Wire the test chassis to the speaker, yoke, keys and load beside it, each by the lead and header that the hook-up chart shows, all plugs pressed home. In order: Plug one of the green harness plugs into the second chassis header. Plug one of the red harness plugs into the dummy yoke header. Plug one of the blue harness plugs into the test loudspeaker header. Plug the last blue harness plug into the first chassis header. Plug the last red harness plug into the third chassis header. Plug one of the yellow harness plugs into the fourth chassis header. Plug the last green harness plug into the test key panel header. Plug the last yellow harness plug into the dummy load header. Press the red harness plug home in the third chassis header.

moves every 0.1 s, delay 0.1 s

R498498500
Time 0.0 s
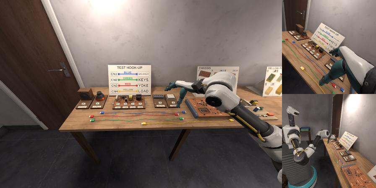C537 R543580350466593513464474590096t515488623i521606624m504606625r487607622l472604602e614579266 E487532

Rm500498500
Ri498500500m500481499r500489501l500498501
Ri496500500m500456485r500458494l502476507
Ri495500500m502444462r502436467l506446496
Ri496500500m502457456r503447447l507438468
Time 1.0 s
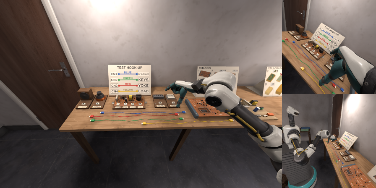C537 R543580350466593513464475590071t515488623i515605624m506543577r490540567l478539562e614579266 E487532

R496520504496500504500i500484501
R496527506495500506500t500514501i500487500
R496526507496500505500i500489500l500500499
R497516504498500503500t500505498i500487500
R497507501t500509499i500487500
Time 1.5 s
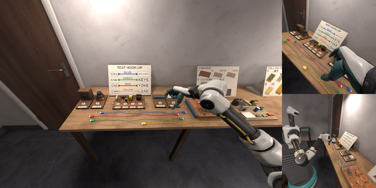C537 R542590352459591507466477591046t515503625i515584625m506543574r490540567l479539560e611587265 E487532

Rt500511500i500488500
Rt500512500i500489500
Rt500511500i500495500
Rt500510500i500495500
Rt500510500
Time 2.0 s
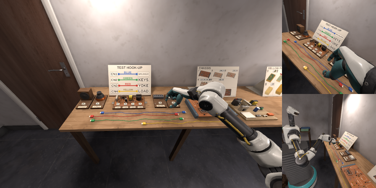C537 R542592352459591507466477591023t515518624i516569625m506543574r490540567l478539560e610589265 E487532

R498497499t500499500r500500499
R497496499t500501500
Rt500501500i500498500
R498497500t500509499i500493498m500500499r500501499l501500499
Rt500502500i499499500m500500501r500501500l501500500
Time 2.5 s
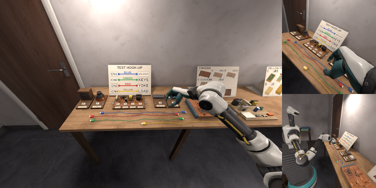C537 R542591352459591507466477591016t515524624i516566626m506543574r490540566l478539560e610589266 E487532

Rt500505499i500495499m500500499l500500499
Rt500500501i499504501m500500501r500500501l500500501
R499495499e501496499
R499488499e499492499
R499479498e496488500
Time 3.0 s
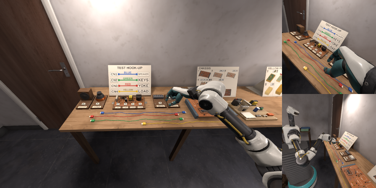C537 R542591352459591507466478591012t515528625i515565625m506543574r490540566l479539560e609590266 E487532

R498473498e494486501
R498471499e493485503
R499474500e493486502
R499478500e494485500
R499479500e495484499
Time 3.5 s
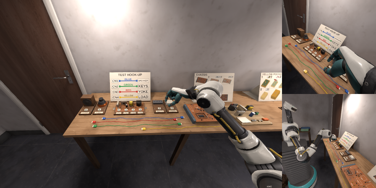C535 R541589357459591507466477591012t515528625i515566626m506543574r490540566l479539560e605596272 E487532

R498478499e495483500
R498477499e496483500
R498480499e496484499
R499481500e497483499
R499484500e497484497
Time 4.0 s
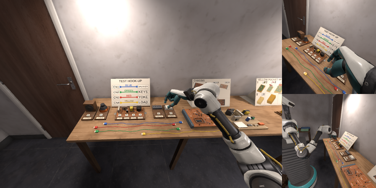C533 R540591360459591507466477591012t515528625i515566626m506543574r490540566l479539560e600600276 E487532

Re499487495
hold
hold
hold
hold
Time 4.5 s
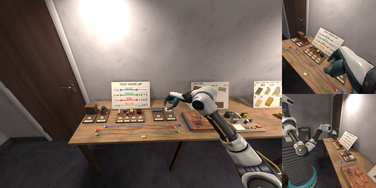C533 R540594361459591507466478591012t515528625i515566626m506543574r490540566l479539560e599601277 E487532

hold
E498503
E488516
E475534
E468544
E475535
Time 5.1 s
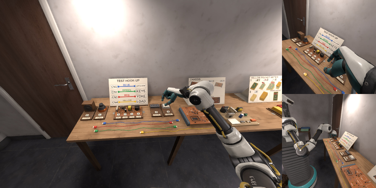C536 R534592363459591505462478590012t515528625i515566626m506543574r490540566l479539560e597600281 E485535

hold
hold
hold
hold
hold
hold
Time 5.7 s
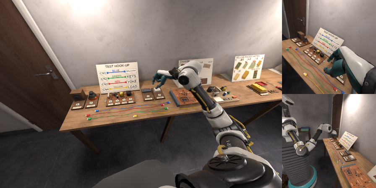C543 R522589367458591502454477586012t515528625i515566626m506543574r490540566l479539560e591597291 E480542

hold
B501503499
B504510498
B507517497
B510524496
B513532495
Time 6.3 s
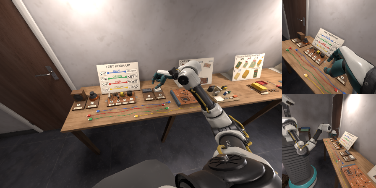C543 R521589367458591502455477586012t515528625i515566626m506543574r490540566l479539560e591598291 E480542

B515538493
B518544492
B520549491
R499499501 B522554490
B524557490
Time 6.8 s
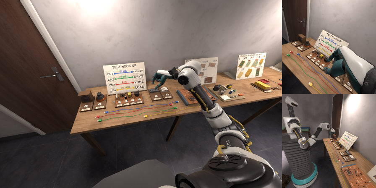C543 R521589367458591502455477586012t515528625i515566626m506543574r490540566l479539560e590598291 E480542

B525561490
B526564489
B526565488
B527567488
B527565488
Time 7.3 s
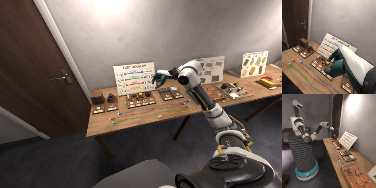C543 R522589367458591502454477586012t515528625i515566626m506543574r490540566l479539560e594597291 E480542

B527564488
B526563489
B525561489
B523556490
B522553490
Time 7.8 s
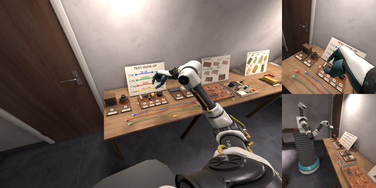C543 R522589367458591502454478586012t515528625i515566626m506543574r490540566l479539560e595597291 E480542

B520549491
B517543493
B515537494
B512530494
B509522496
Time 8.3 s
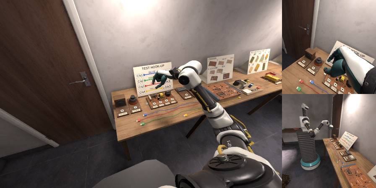C543 R523589367458591502454477586012t515528625i515566626m506543574r490540566l479539560e595597291 E480542

B506516497
B503508498
hold
hold
hold
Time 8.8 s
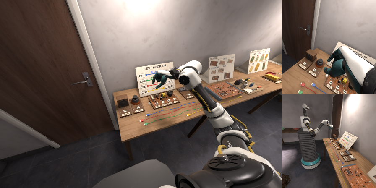C543 R523589367458591502455477586012t515528625i515566626m506543574r490540566l479539560e593596290 E480542

hold
hold
hold
hold
hold
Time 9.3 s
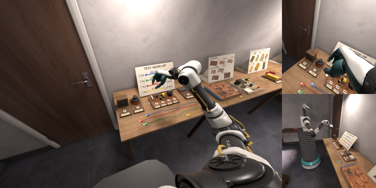C543 R522589367458591502454477586012t515528625i515566626m506543574r490540566l479539560e591597291 E480542

hold
hold
hold
R498501499
R498508498498499501500
R498519496495499503500
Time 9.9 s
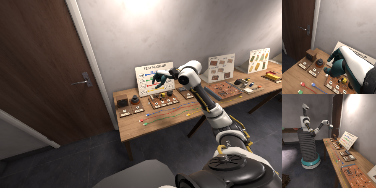C543 R522590367458591502455477586012t515528625i515566626m506543574r490540566l479539560e591597291 E480542

R499529494493498505500
R501537492491499506500
R503543489490500507500
R505547487489501508500
R507548485488502509500
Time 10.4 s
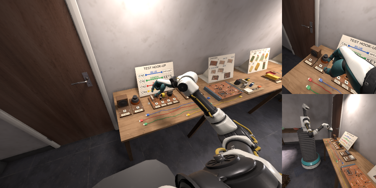C543 R522606363450586489455485588012t515528625i515566626m506543574r490540566l479539560e596598283 E480542

R510546485488504509500
R512543485490505508500
R513538486491506506500
R512532487493506504500
R509523490495505503500
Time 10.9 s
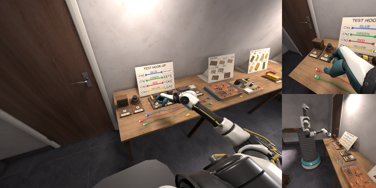C543 R527629356437574478462496593012t515528625i515566626m506543574r490540566l479539560e604595272 E480542

R506515493496503502500
R503506497
R500501499
hold
hold
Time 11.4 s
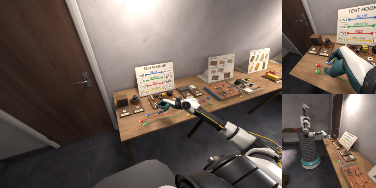C543 R530637353433571477467500594012t515528625i515566626m506543574r490540566l479539560e606594269 E480542

hold
R495505498
R490512497
R485521495500501500500
R481528494
R477536492500502500500
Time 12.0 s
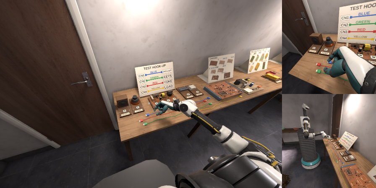C543 R527642352433570477467500594012t515528625i515566626m506543574r490540566l479539560e601602266 E480542

R474540492
R475538492500502499500
R478531493
R483522494
R488514496
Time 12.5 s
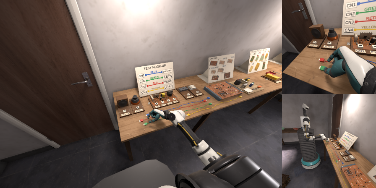C543 R516661348433571478470500595012t515528625i515566626m506543574r490540566l479539560e580623259 E480542

R494506498501501500500
hold
hold
hold
hold
hold
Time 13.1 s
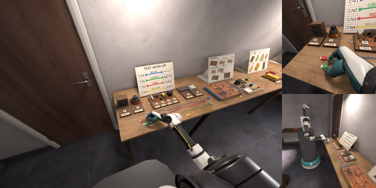C543 R513665347432571479471500596012t515528625i515566626m506543574r490540566l479539560e575626257 E480542

hold
hold
R500500500
hold
R499499500
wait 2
R499499499
R498500499
R497501499
R497502499
